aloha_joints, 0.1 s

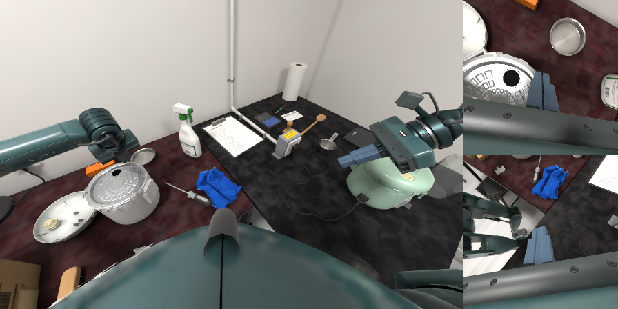R joints 85 97 -83 122 -49 68 -63, 336 -287 296, 11 70 -71, 99 -17 -1, 0. L joints 71 63 -79 111 -126 89 94, 480 353 175, 31 31 -90, 71 -71 0, 0. Torso joints 404. Base. Head -2 47. Camera 109 -3 581, 68 -3 -74, -4 -100 0
[1.235, 1.102, -1.382, 1.942, -2.200, 1.548, 1.632, 0.00, 1.485, 1.696, -1.443, 2.125, -0.856, 1.190, -1.095, 0.00, 0.404, 0.000, 0.000, 0.000, -0.044, 0.827]

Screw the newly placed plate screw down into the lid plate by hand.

[1.235, 1.102, -1.382, 1.942, -2.200, 1.548, 1.632, 0.11, 1.485, 1.696, -1.443, 2.125, -0.856, 1.189, -1.095, 0.03, 0.404, 0.000, 0.000, 0.000, -0.044, 0.827]
